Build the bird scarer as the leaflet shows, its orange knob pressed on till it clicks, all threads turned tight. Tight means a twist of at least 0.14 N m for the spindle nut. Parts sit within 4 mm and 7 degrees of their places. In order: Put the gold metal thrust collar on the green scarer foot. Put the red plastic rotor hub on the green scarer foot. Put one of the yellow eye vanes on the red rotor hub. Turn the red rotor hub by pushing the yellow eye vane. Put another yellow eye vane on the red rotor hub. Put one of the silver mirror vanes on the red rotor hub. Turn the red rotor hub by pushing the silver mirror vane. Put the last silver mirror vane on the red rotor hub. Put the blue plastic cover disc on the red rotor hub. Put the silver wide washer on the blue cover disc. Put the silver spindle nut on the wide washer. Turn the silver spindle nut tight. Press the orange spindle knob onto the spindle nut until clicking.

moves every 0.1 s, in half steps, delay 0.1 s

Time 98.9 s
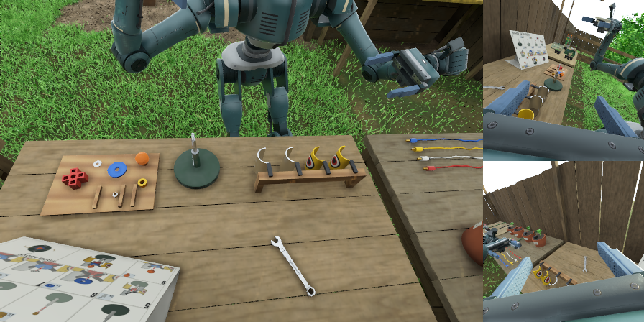C557 R492548369573518434434493425110e427609411 L599588377404514477476490597110e648627449

hold
B501498498
B503494492
B505488484
B507482476
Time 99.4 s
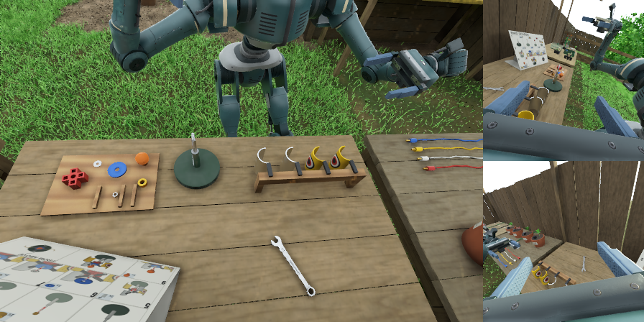C557 R489548369572518433433493426110e425609411 L597588375403514479477490597110e647627447

B510476469
B512471463
B513468458
B514465455
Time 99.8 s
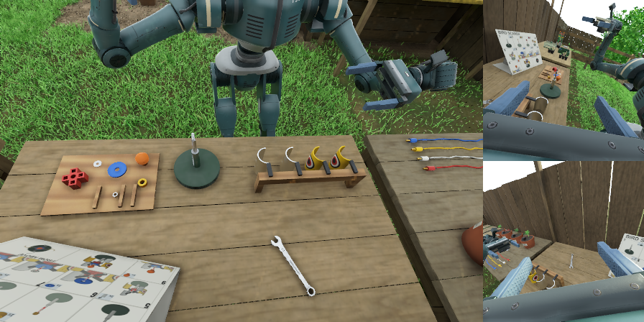C557 R469548367565518426426493433110e412609415 L577588363402514488487490599110e635627432

B515463453
B515462452
B514463452
B513465454
